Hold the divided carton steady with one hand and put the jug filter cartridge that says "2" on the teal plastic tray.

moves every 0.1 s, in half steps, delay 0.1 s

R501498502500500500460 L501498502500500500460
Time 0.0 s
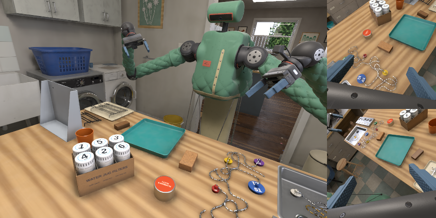C523 R469527504541560431409530471110e439581633 L587547392428567481501528596110e725585427

R502504489501498502460 L487498499500500497460
R500512468501498504460 L464500491501500494460
R497520448501496504460 L445504485501502492460e446480448
R495524437501496504500 L435506480503502490480e405516445
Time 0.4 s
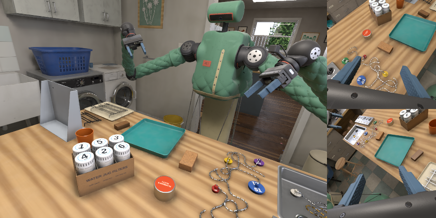C523 R469529501541561432409529471070e438581630 L584547391429568481502528596083e723582423

R497526433502496506500 L428504482503502490500e383536448
R498528428500496507500 L421506482504502488500e380524448
R498532418501494509500 L412506479504502488500e376506446
R497536409501494509500 L402508476504502485500e371500446
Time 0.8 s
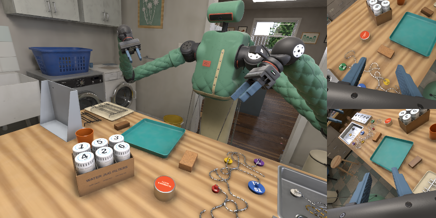C523 R468535486541563434409525468042e437584616 L569549386435574484506525597063e702585413

R498538404503494510500 L397510472504502485500e368498451
R497540402503494510500 L396512473504502485500e380482455
R496540405501494509500 L401512474504502485500e387478462
R499540405500494510500 L401512474504502485500
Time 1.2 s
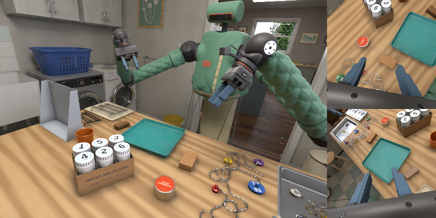C523 R467545463540568438409520463042e437586597 L544553380445583489511520597063e677583402

R497540406500494510500 L401516474504502485500
R495540406503494510500 L398516474504502485500
R495542403503494510500 L397518472504502485500
R496542405501494509500 L400520473504502485500
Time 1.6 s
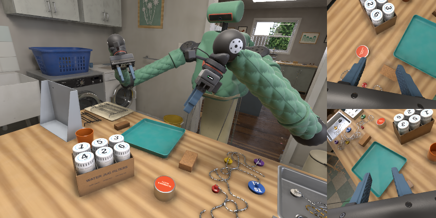C523 R466554442539572442410514458042e439587579 L522557374455589493515515598063e653578397

R497544406501494509500 L403522473504502488500e381482501
R496544405503494510500 L401524474504502485500e377480506
R496544405501494512500 L400528473504502485500
R495544406500494510500 L403528473504502485500
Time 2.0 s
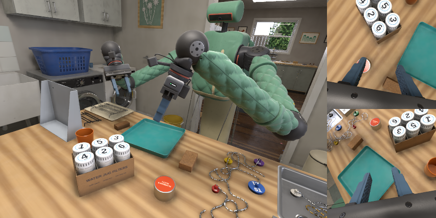C523 R465564421537575445412509454042e442585563 L501562368466594497518510598063e629573396

R496546407501494509500 L406532474504500485500
R497548406501494509500e538492412 L404534475502502486500
R495548410503494510500e539490416 L408538474504502488500
R496544417501494509500e538488422 L415536477504502488500
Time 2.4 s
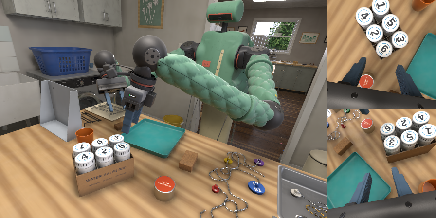C523 R464575401535578448414505449042e448583547 L480569362477597500521504598063e607565399

R496536432500496507500 L430536481502500489500
R497528448500498507500 L446528486501500492500
R499518464499498506500 L464520491501500494500
R501510480 L480510497
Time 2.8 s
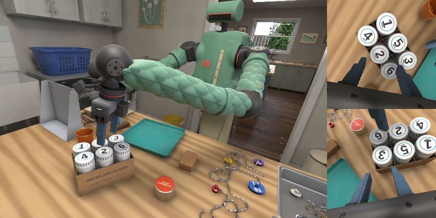C523 R463582388533581451416502446042e453580534 L467576358485599503521500598063e588556405

hold
L503500500
hold
hold
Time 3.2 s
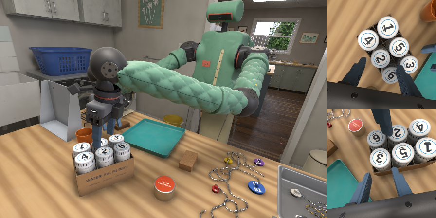C523 R463584385532581450416500446042e454580532 L464578357486599503521500598063e585555406

hold
hold
R502494503 L502494503
hold
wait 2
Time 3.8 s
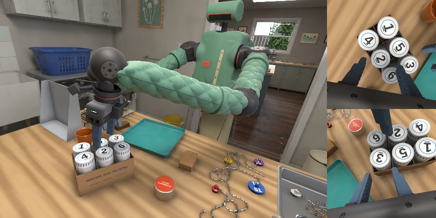C523 R463584385532581450416500446042e454580532 L464577357486599503521500598063e585555406

R502512496501500502500 L500514503
R503528490 L497530502
R505540489 L498540501
R506542491 L500540500500502500500e474516518
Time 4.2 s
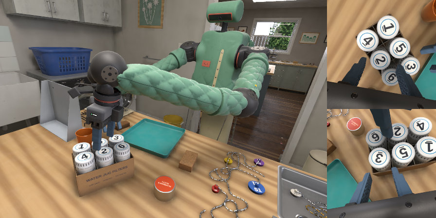C523 R463587384532581451416500446042e455581532 L464581357486599503521500598063e585556406

R507538493 L501538502
R505530494 L501536504
R503520500 L502526503
R502514503 L502522503
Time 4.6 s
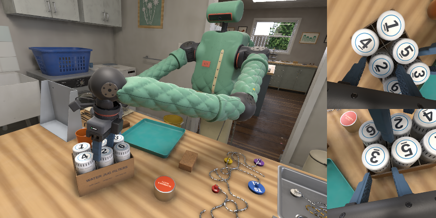C523 R463595382532581451416500446042e457584531 L463590357486599503522500598063e585561408

L501516502
R501508502 L501512502
L501506502
hold
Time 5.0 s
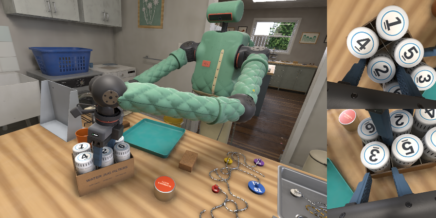C523 R463597382531581450416499446042e457584532 L463594357486599503522500598063e585563408

hold
R503504500 L501496502500500500476
hold
hold
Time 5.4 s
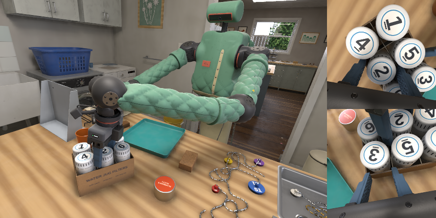C523 R463597382532581450416500446042e457585532 L463594357486599503522500598063e585563408

hold
hold
hold
hold
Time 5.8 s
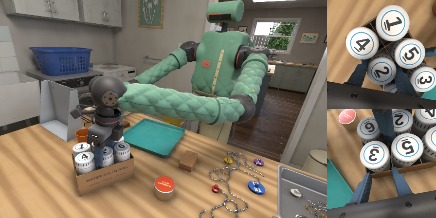C523 R463597382532581450416500446042e457585532 L463594357486599503522500598051e585563408

hold
hold
hold
hold
L504486502
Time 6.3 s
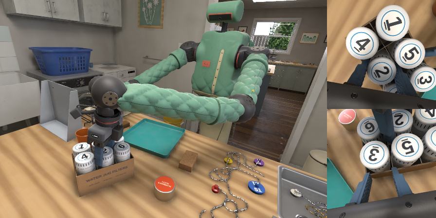C523 R463597382532581450416500446042e457585532 L463594357486599503522500598051e585563408

L504472502
L501454502
L501444502
L501430502
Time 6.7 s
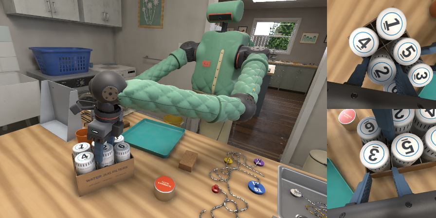C523 R463597382532581451416500446042e457585532 L464590357486599503522500598051e585561408

L501418502
L501414502e464454508
L502416503
L502432503
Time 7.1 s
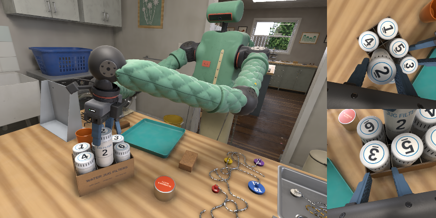C523 R463597382532581451416500446042e457584532 L463577357486599503522500598051e583553406

L501448502
L501470502
hold
hold
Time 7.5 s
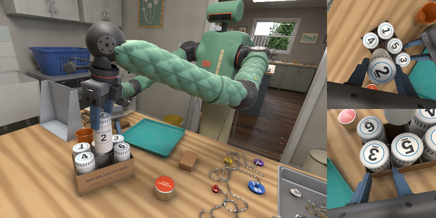C523 R463597382532581451416500446042e457584532 L463564357486599503522500598051e582547406

hold
hold
hold
hold
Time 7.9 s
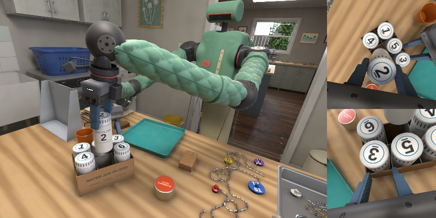C523 R463597382532581451416500446042e457584532 L463564357486599503522500598051e582547406

hold
hold
hold
hold
